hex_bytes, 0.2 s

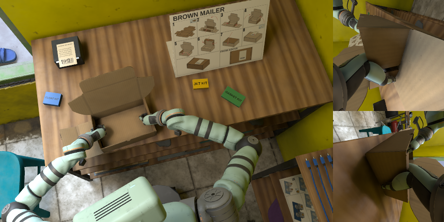R -55 1274 400, -10 82 56, -97 5 -25, 5, tips 13 33 106, 17 50 103, 4 52 103. L -277 1278 343, -27 77 58, -92 -2 -40, 1, tips 9 -25 105, 17 -36 103, 5 -40 104. Base. Camera 1296, 1 95 31, 100 -2 0

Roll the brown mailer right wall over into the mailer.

800800800800800800FFF8008008008008008008008008007C78237907F6891806ECC8048347F98027A981180E7BA801800800800
